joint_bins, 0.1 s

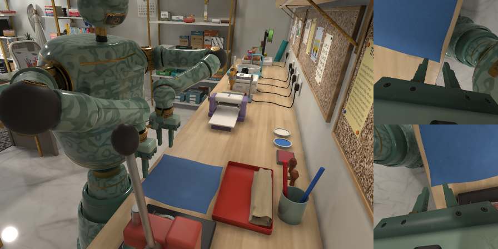R joints 111 38 -118 137 -121 82 155, 321 -142 922, 1 0 -100, 98 19 1, 33. L joints 104 20 -109 134 107 -88 61, 290 57 919, 1 0 -100, -98 -19 -1, 35. Torso joints 312. Base. Camera 741 -617 1393, -42 80 -44, 88 48 2

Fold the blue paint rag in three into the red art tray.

125 128 126 127 124 126 129 76 125 127 126 127 123 129 128 80 128 128 128 128
